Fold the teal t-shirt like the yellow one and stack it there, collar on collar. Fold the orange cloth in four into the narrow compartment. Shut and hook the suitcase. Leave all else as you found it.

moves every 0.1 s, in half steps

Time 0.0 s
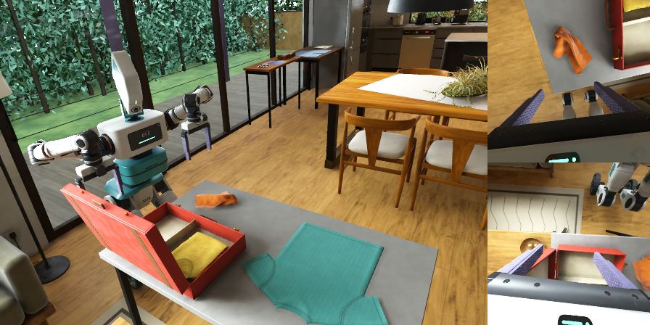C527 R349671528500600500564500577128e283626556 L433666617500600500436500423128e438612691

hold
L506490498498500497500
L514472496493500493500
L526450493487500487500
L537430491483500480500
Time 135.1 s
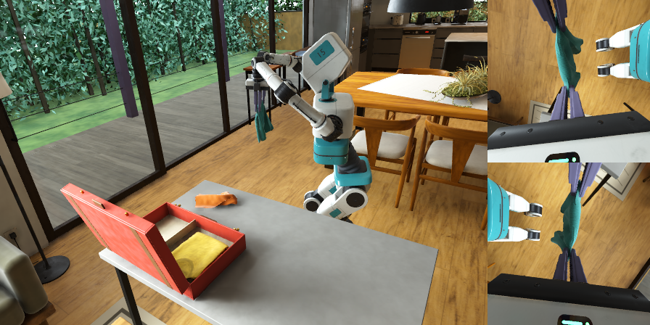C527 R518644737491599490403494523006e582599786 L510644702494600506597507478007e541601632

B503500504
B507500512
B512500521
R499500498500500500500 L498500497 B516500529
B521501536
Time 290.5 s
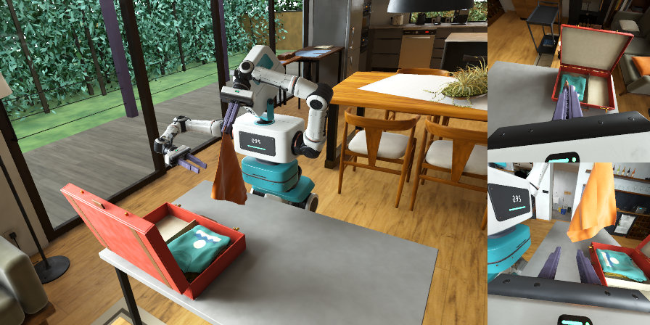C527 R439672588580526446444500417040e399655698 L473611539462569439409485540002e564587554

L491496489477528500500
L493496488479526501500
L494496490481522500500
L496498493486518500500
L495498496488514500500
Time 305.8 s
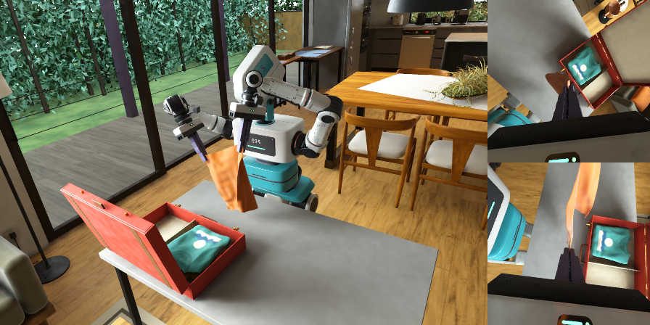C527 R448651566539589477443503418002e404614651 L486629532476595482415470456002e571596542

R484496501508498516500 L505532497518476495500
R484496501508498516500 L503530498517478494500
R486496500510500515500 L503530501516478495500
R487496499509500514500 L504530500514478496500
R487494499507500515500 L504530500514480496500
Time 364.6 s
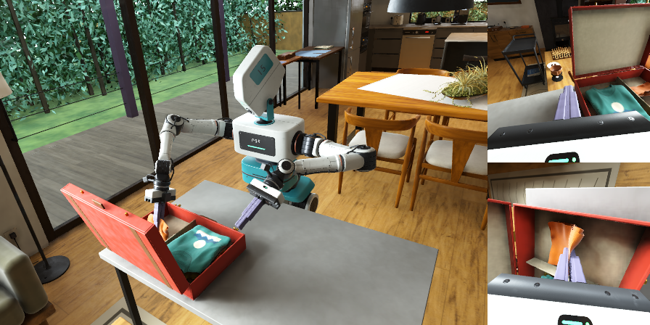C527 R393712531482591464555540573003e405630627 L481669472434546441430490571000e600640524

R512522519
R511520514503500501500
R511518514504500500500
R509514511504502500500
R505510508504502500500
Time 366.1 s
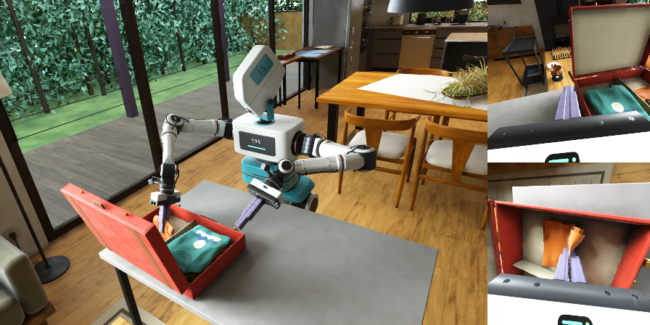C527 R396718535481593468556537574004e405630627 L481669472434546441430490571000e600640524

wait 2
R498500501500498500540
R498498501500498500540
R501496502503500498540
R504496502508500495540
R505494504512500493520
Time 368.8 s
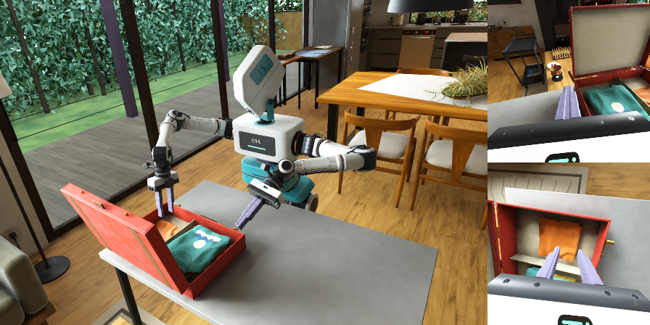C527 R401700543494599486558515580044e407625627 L481669472434546441430490571000e600640524

R496494500496496500460 L495500496
R491488501494494502460 L491498494499500503500
R486480500492490503500 L486496490498500504500
R481474500489488505500 L486496485498500504500
R477470500487486506476 L482498483498500504500
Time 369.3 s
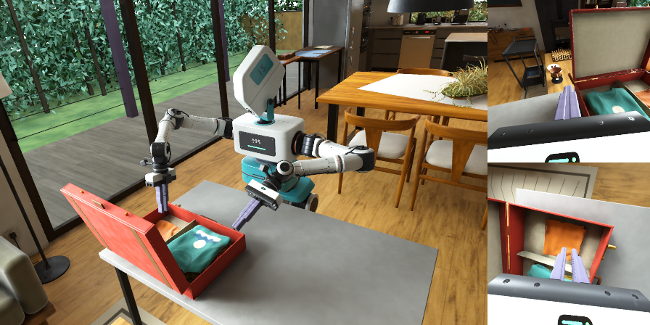C527 R398696543492597478552522582002e405624632 L479669469433544440430490571000e598640523

R472468501485482507500 L479496482499500506500
R471468499485482510500 L478494481497502507500
R471470499485482510500 L481496481497502507500
R472472496485482510500 L481496481499500506500
R469474496486482511500 L478494481499500506500
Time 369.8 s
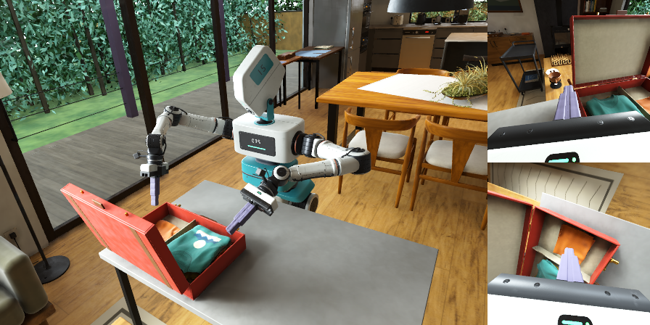C527 R390687542490592463535538585000e401624642 L473668464430539440431487572000e594641521

R469474496485482514500 L478496481497502507500
R469476496485482514500 L481496481497502507500
R468476494486482516500 L481494481496500505500
R464478495485482517500e494502528 L478496481496500505500
R464480495486482518500 L478496481499502506500
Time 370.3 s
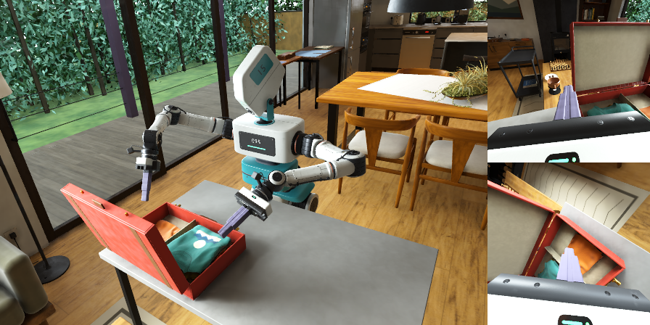C527 R381681541485584448513554583000e398625651 L467666459428533440433486573000e589642519

R464478495486482518500 L479496482499502506500
R462480493487482520500 L481494481497500507500
R461480491485484521500 L481494481497500507500
R462480488485484521500 L479496482499502506500
R462482488486484523500 L478496481499502506500
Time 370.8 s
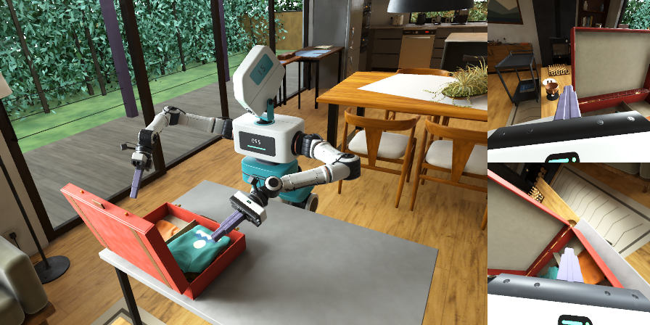C527 R371675539479573434488565575000e396628657 L462665453425528440435483574000e584644517

R461484487487484525500 L478496481496502505500
R463482486487484525500 L480496479496500505500
R464482485487486525500 L480494479497500507500
R466484484485486526500 L481494481499502506500
R468484480485486526500 L479494482499502506500
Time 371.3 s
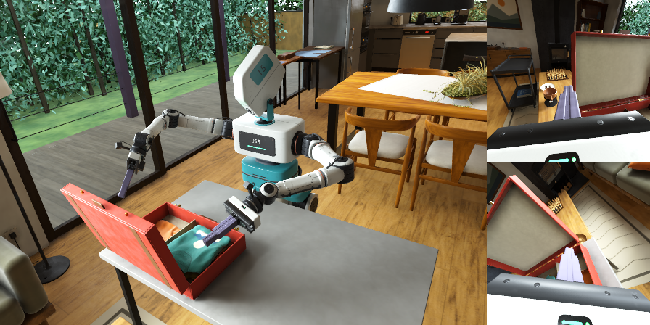C527 R361670534475558422462568563000e394633660 L456664448423523441437482575000e578646516

R470484479488486526500 L479494482497502507500
R472484478489486528500 L478498481
R473484477488486529500 L480496479498502504500
R472484475488486529500 L479494482497502507500
R471484473489488531500 L480496479497500507500
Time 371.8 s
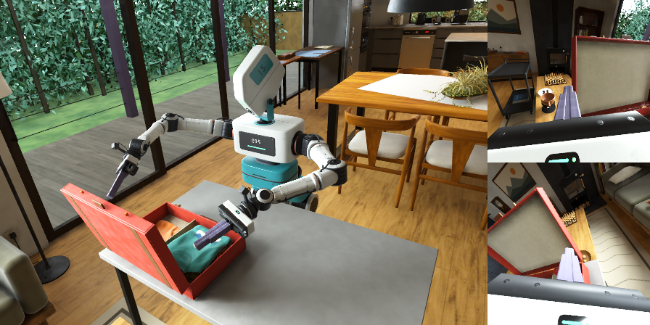C527 R353666528473541413437561548000e393638658 L450662442421518442439480577000e571648515

R472484470489488531500 L480496479496500505500
R472486470489488531500 L481494481498502504500
R472488470489490531500 L479496482499502506500
R473488468489492531500 L478494481497502507500
R473490468491494527500 L480496479498502504500
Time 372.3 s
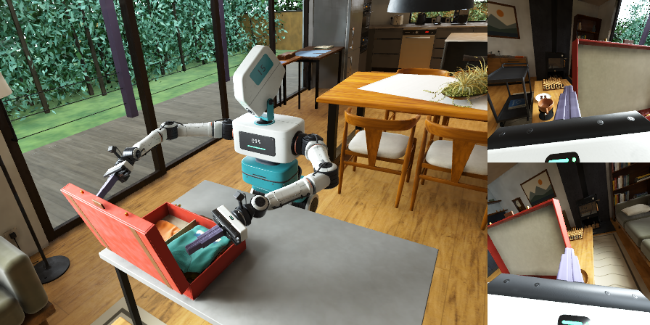C527 R345662519473523407417544535000e392648652 L444661437419512443441479578000e563650515

R475490468492496524500 L480494479498502504500
R475492468491498522500 L479492482497502507500
R476494466491500520500 L480498479
R476494466493500519500 L480498479499500506500
R477492467493500516500 L479494482497502507500
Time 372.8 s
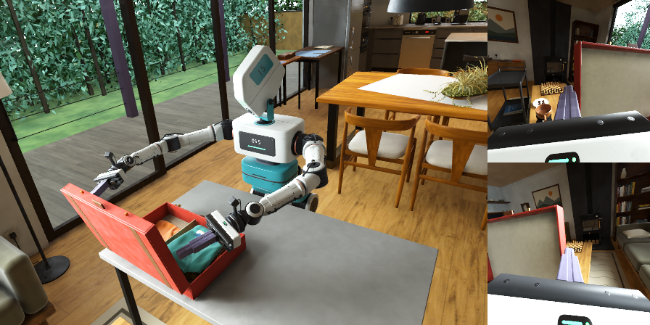C527 R339659510472510405409529530000e396660639 L439660431418507444444478580000e553650516

R480496468494500513500 L481498481498502504500
R484498470496500512500 L482494483498502504500
R486498478496500509500 L488494489
R489498483496500505500 L492498491498500501500
R496500490
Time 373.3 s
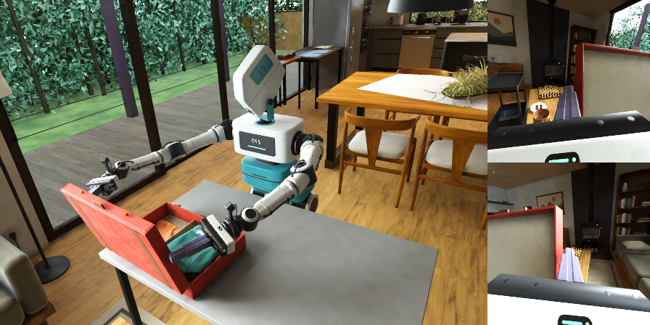C527 R334659503472503404407523528000e403664624 L435659428416504445446478581000e543650519

hold
hold
hold
hold
R502500496 L497500502501500502500
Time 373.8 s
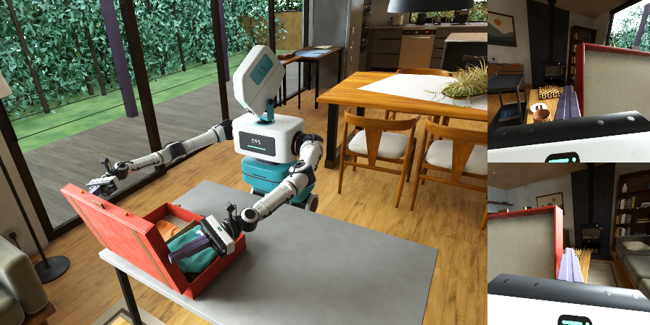C527 R334659502471503404407522528000e403664623 L434659427417504445446478581000e542650519

R506498494501502502500 L492500505
R509498492 L491500508
R507500493 L491500508
R507500493 L493500504
R508500495 L493500504
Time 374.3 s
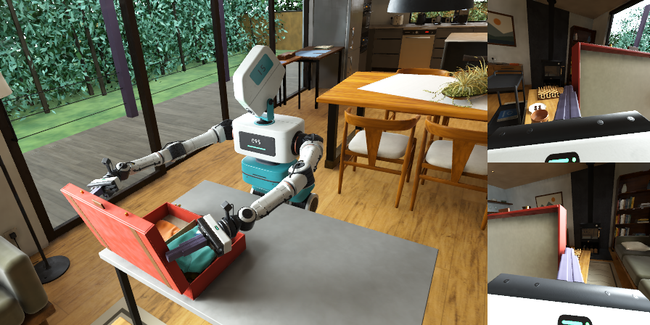C527 R337659500471503404407522529000e403664623 L432659429416503445446478581000e542650519

R507500496 L495500503
R505500497 L498500504
R507500496 L496500505
R508500495 L494500506
hold
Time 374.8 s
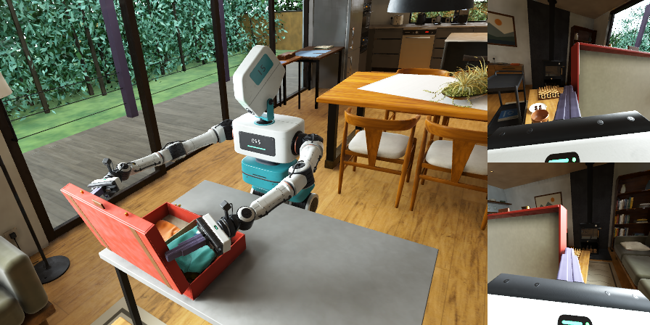C527 R337659500470503405407522530000e403664624 L432659429417503444445478581000e542651519

hold
R508500495 L494500506
R512500493 L491500508
R514500491 L489500509
R516500488 L488500510
R516500488 L486500511
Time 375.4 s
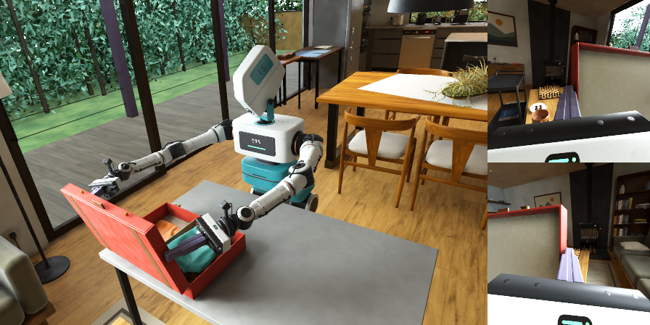C527 R337659500469503405407521531000e403664624 L431659429417504444445478580000e542651519

R518500487 L484500512
R520500487 L484500515
hold
R520500487 L484500515
R522500486 L482500516
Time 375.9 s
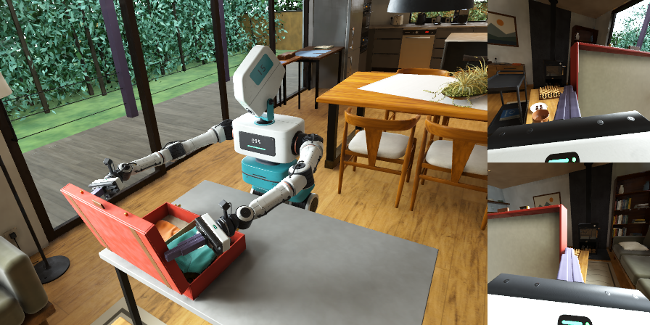C527 R337659500468503405408521532000e403664624 L431659429418504443444478580000e542651519

hold
hold
L483500518
R526500488501490497500 L485500521501508502500
R530498491501486497500 L485498526501512502500
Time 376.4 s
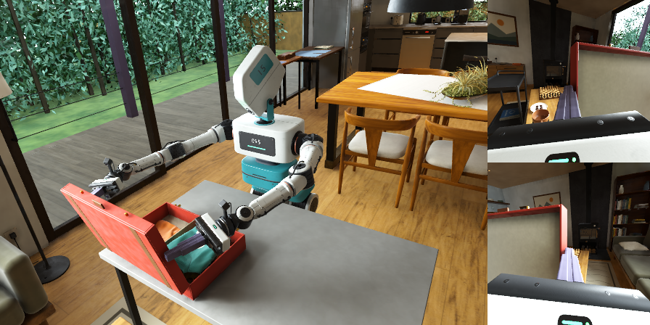C527 R337659500469503405407522531000e402664624 L431659430418504444444478580000e542651519

R533496496501488497500 L490498532
R538494500502490496500 L492496536502508499500
R541494505 L495496541503508498500
R544494506504492495500 L496496543506508498500
R544494506504492495500 L497498544
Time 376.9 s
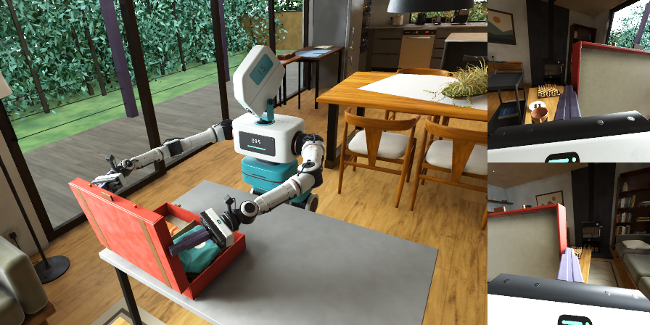C527 R340657504471506404407523529000e398662633 L434657434417506445445477581000e550649517

R545496507504490495500 L495498545503508498500
R545498507504490495500 L495500545503510498500
R545498507 L497502544504510500500
R543500504505492497500 L495502541504508500500
R540502501504492495500 L491504539503508498500
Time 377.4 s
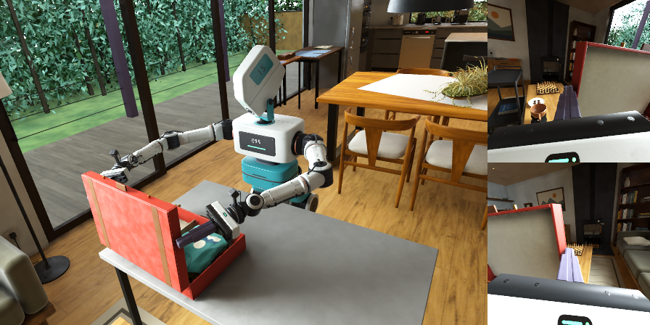C527 R345656510473509404407524529000e394656643 L439656440416509446446476580000e559649515

R538502497502492496500 L489504535
R536502494 L487504532503508501500
L482506528503508501500
hold
hold
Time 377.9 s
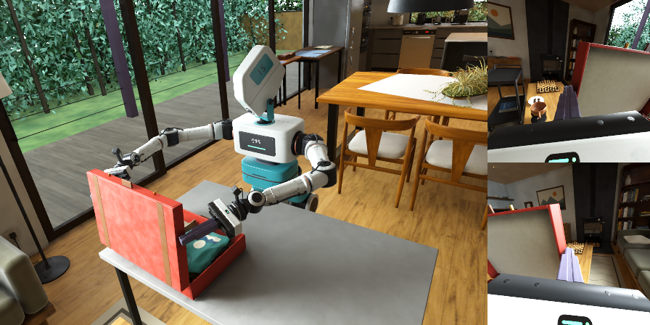C527 R346656512473510404407524529000e393653646 L440656442416510446446475580000e562648515

R528504485502492496500
R530506488 L481508526503510498500
R534506490504492495500 L484508531503512498500
R539508494 L486510537503510498500
R543508497504492495500 L488510541
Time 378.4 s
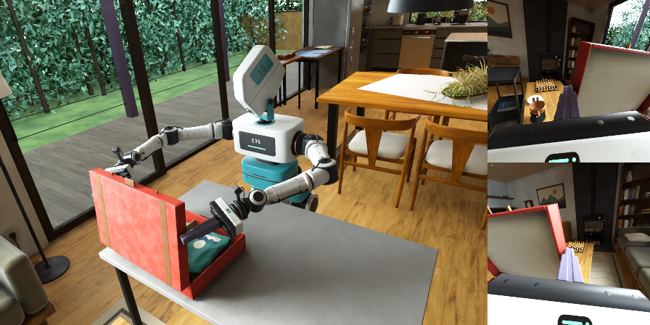C527 R348656513474512404407525528000e393651648 L441656443416512448447475581000e564646515

R545508500504492495500 L492512543506510498500
R547510503504492495500 L493512545508510497500
R548510505504492495500 L492514548
R550512504507490496500 L492514548505510497500
R549512502507492496500 L494516546507510496500
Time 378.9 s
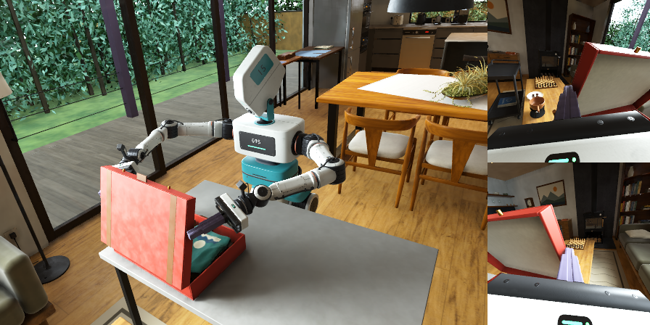C527 R352657519475515404408526528000e392645655 L445657449415515449447474580000e571645515

R547514503506492494500 L494516546507510496500
R547514503507492493500 L494518546508510497500
R549516502507492493500 L492520548510508496500
R549518502507494493500 L491520546508508495500
R549518502507494493500 L491522546508510495500
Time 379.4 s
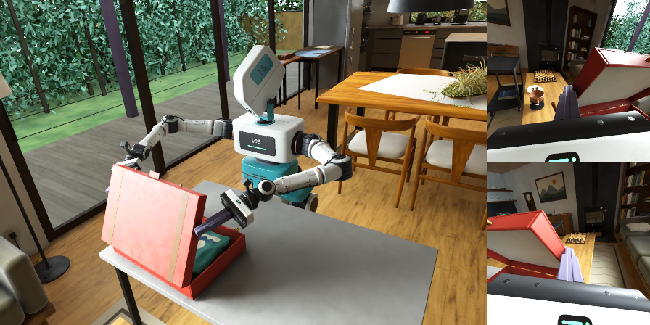C527 R356659525476521405409529530000e393640661 L450659455416521449445472579000e576643516

R548520501507492493500 L491522546510510494500
R548520501507492493500 L491524546510510494500
R548522501507492493500 L490524544508510495500
R548522501507492493500 L490526544508510495500
R545524500508492490500 L492526543511508495500
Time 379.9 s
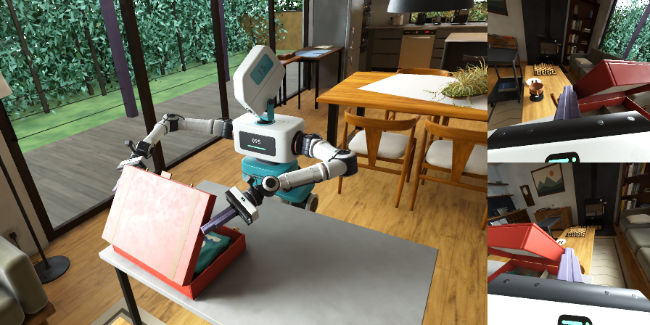C527 R360662531477528407410531532000e393640667 L454663461417527451445470578000e581640518

R545524500509492492500 L491528541511508495500
R544524498507492493500 L491528541508508495500
R542526499507492493500 L491528539508510495500
R542526499506492491500 L491530539510510494500
R541528498506492491500 L490530537510508494500
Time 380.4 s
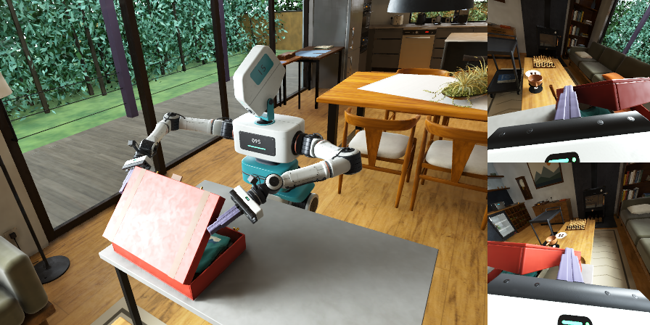C527 R364667536478535409412533534000e393641671 L458667466418534454444467576000e585639519

R538528497507492493500 L489530535510508494500
R538528497509492492500 L489530535510508496500
R537528495509492492500 L490532532510506496500
R536528497506492491500 L490530532508506495500
R536528497506492491500 L490530532510508494500
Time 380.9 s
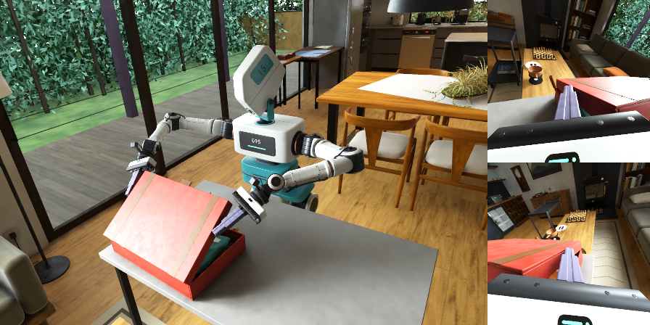C527 R368673540481542411413535535000e393642674 L462674470420541456441466574000e587638519

R533526496507494493500 L490530532510508496500
R533526496507494493500 L490528532510508496500
R533526496505492492500 L489530531510506496500
R532524494505492492500 L489528531510506496500
R532526494505494492500 L489528531510508496500
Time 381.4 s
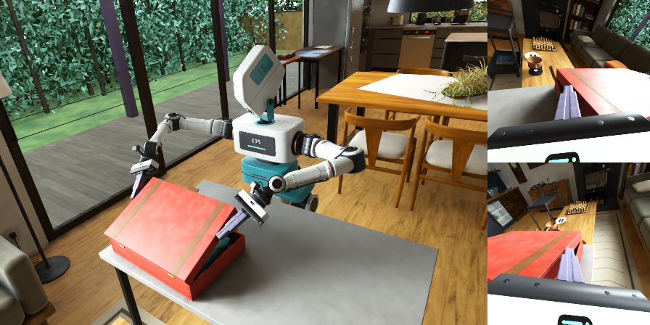C527 R370680544483549414415536537000e393643676 L464681473423548459440464571000e588638520

R530524495505494492500 L488528529510508496500
R530524495505494492500 L488528529511506498500
R529526494505494492500 L488528529509506499500
R529526494505494490500 L488528526508506497500
R528524492505494490500 L488528526510506496500
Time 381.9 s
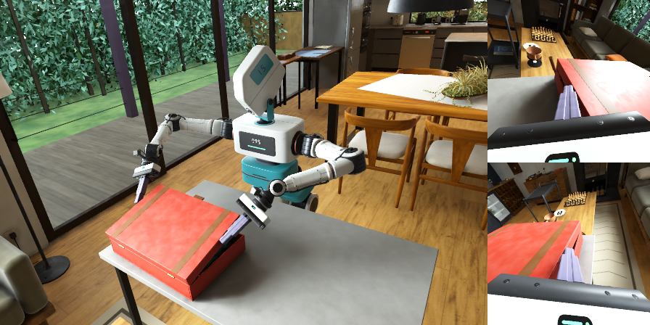C527 R372688546485555418416538540000e393644676 L466688476425554462438463569000e589639520

R528524492505494492500 L487526525511506498500
R527522490503494493500 L485524526509506499500
R527518490503494493500 L484520524506506498500
R526512488 L483516522507506500500
R523506488500494496500 L485510521
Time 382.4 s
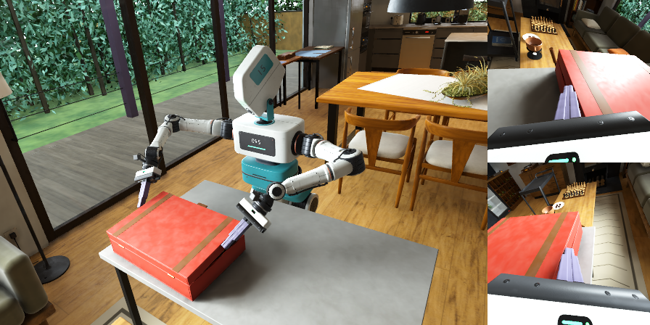C527 R373694548487560421418538542000e393645675 L467694477427559465437462567000e587640519

R523502488 L484504520504506502500
hold
hold
hold
R522496486497496495500
R519498486496496493500 L483498518506504506500
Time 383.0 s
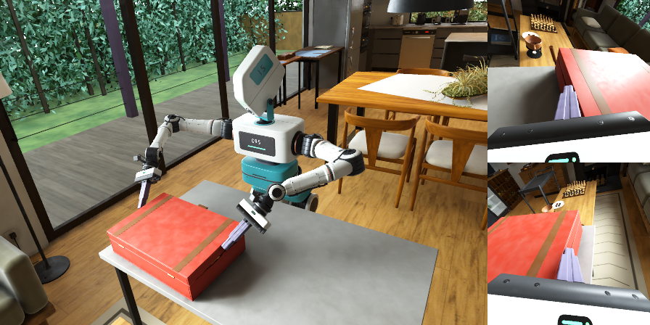C527 R373695548487560421418538542000e393645675 L467695477428560465436462567000e587640519

R518500484496496493500 L485500517
R519500486 L485502517
R519502486 L485502517
R519502486 L486504518504506502500
R520504487500496496500 L486504518
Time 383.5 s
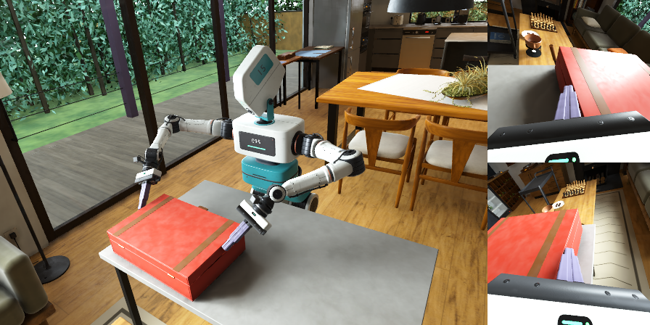C527 R373696548488560421419540542000e393645675 L467697478427560466437460567000e587641519

R520504487 L486504518506504501500
R520502487 L485504517
R520502487498494494500 L485504517
R519502486 L485504517504506502500
R520504487 L486506518
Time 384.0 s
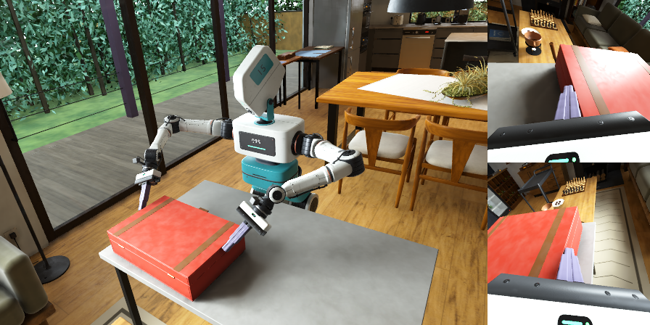C527 R374698548489561422419541543000e392645674 L467698478428561467436460566000e587641519

R520506487 L486506518504504502500
L486508518
R520508487501496497500
hold
hold
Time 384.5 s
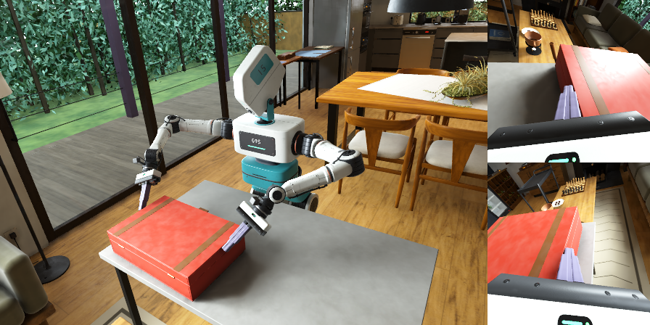C527 R374698548489561422419541543000e392645674 L467698478428561467436460565000e587641519

R514502496501494497500 L495502515504504500500
R509494506504494500500 L506494513506504498500
R501488513506494501500 L515488509505502497500
R496482517506496501500 L519480504
R489480521507498503500 L525482498501500497500
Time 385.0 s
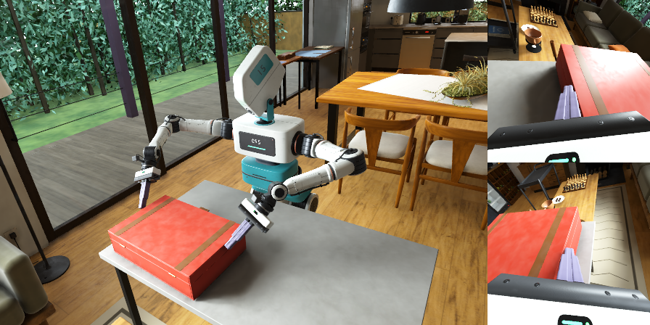C527 R373695551491564424418538542000e393645675 L470695479429563469436460565000e590640520

R487486520507498503500 L525486494502498496500
R490492514 L514490496
hold
hold
hold
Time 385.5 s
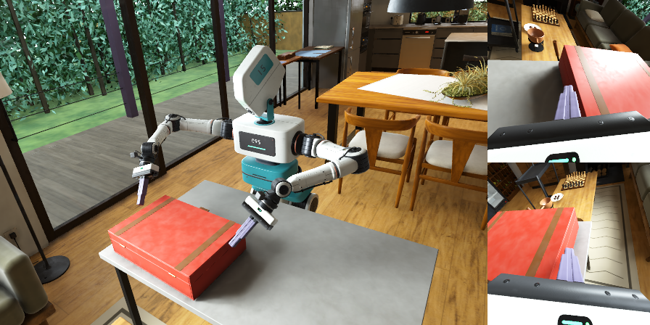C527 R371693553490566426417536543000e393645677 L474694478430565469434460564000e592639521

R504496507501500502532 L505498504501500497532
R511492514504502502500 L512494511500500496500
R517488523506502501500 L519488519500498496500
R520488528506502501500 L524486523498498494500
R522486531508502502500 L526486526499498491500
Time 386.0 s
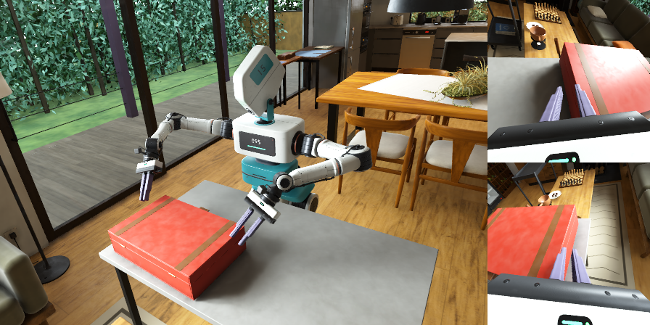C527 R375691559488569429417532545025e394644681 L478691483434568468432464563032e595638522

R524486534508504502500 L528486530501498490500
R524488534508504502500 L528488530498498489500e514482510
R524490534509502504500 L526490531498498489500
R523494533511502503500 L525492532499498491500
R524496530510502501500 L524496530501496490500
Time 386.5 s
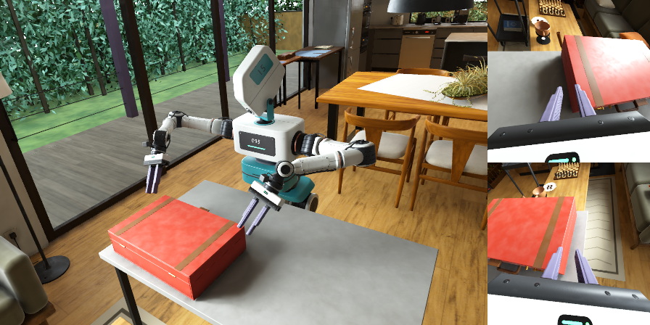C527 R382688569484575435418526551032e396643687 L485688491441573466427471562032e599635525

R521496529508502502500 L521496529500496488500
R521498529509502504500 L519498530498498489500
R524500527509504504500e504490507 L517500532498500489500
R528502522509504504500 L516502533498498489500
R533506519509502504500 L509504537498498489500
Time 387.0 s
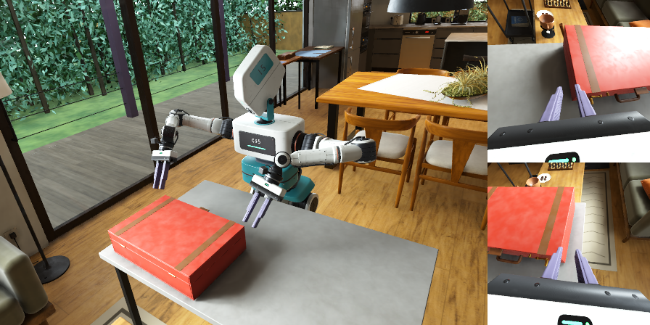C527 R388688576479579442418519555032e397642690 L490688500450578463423479561032e600632526

R538510516509502504500 L505508542497498488500
R545510512509502504500 L500510545497498488500
R548512508509502504500 L495512545498498489500
R547514503508502502500 L492514543498498489500e457470496
R544516498507502503500 L489516542497500488500
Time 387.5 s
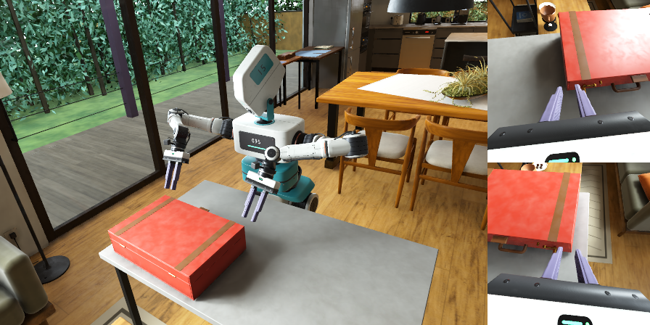C527 R401691578475582449419511558032e396639686 L489691512459582460420490560032e591626524

R540516496508500505500 L487516539497500488500
R538518493508500505500 L485518533498500489500
R534520490507502503500 L484520527497500492500
R530524488507500503500e496478460 L483524525497500492500
R526526488 L483526522497500492500
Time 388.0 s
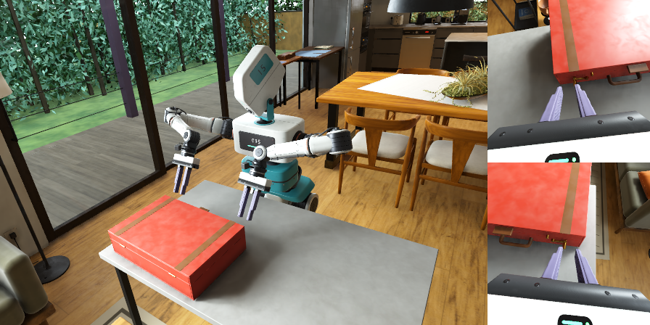C527 R410697576471584455419504559032e395634674 L485697521467584457420499560032e576620523

R521524489504500502500 L485524517497500492500
R518522491 L487520513
R512516493501500502500 L491516508498500497500
R508508497501500502500 L496508505
hold
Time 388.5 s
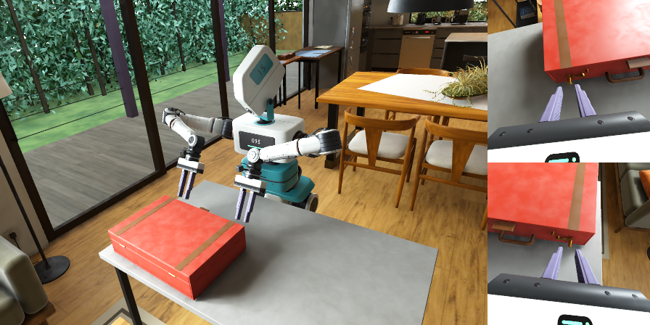C527 R414701575470585456419502559032e394633667 L482701523471585456420503559032e566620523

L500500500
hold
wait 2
R497500499500500496496 L499500498504502502496
R494500499496498490500 L498500497510502505500
R493500497495498484500 L498500497513502509500
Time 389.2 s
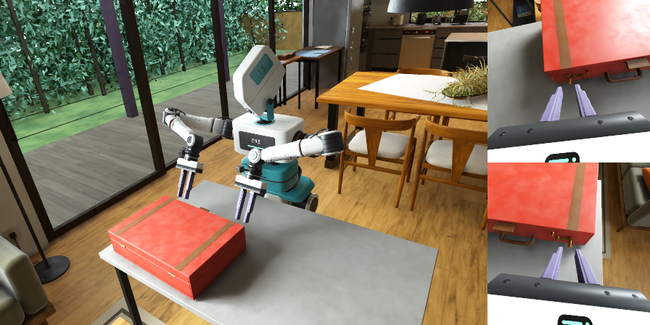C527 R413701574473585455419505558032e394634669 L482701523468586459420499560032e569621522

R493500497494498483500 L497500495514504510500
R493502497495496484500 L498502494515504509500
R493502497495496484500 L498502494515502509500
R493502497494498483500 L497502495515502509500e532516499
R493500497494498483500 L497500495515502509500
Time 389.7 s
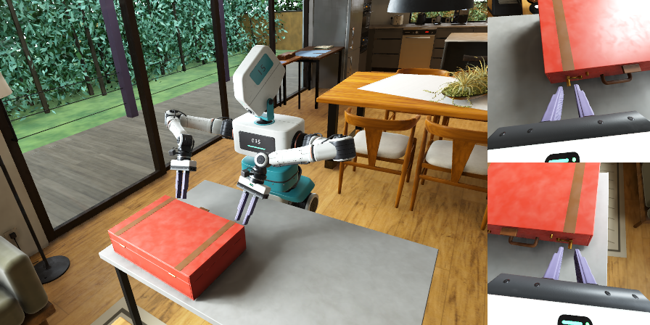C527 R411701574488586450420521556028e394639678 L481701522459587472423483561028e580627521

R494502499497498483500 L498500494515502509500
R493502497497498483500 L498502494515502509500
R495502496494498483500 L497502495515502509500
R493504497494498483500 L497502495515502509500
R493504497497498483500 L498502497517502508500
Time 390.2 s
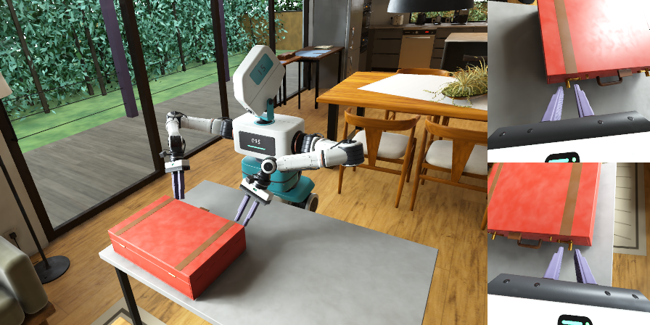C527 R410702573504584446424537553028e394643683 L480702520451586486426467559028e588633521

R495504496497498483500 L497502495517502508500
R495504496497500483500 L497504495514502508500
R496506498497500483500 L497504495514502508500
R496506498496498486500 L498506497514502508500
R495506496497498488500 L498506497511500507500
